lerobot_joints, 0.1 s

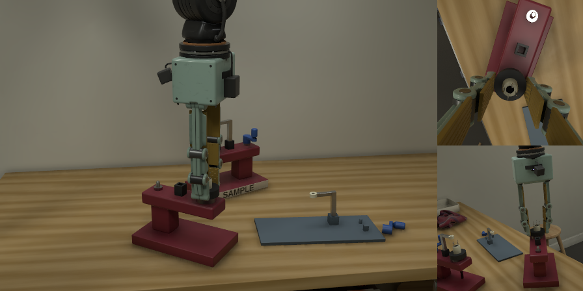R joints -27 37 120 0 23 -127, 608 299 150, 0 0 -100, 43 90 0, 50. Torso joints 166. Camera 521 -557 510, 12 94 -32, 99 -13 0
{"j1.pos": -27.4, "j2.pos": 37.1, "j3.pos": 120.1, "j4.pos": -0.1, "j5.pos": 22.9, "j6.pos": -127.3, "grip.pos": 28, "t1.pos": 165.8}

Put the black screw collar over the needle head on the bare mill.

{"j1.pos": -27.3, "j2.pos": 37.2, "j3.pos": 120.0, "j4.pos": 0.0, "j5.pos": 22.9, "j6.pos": -106.5, "grip.pos": 23, "t1.pos": 165.8}
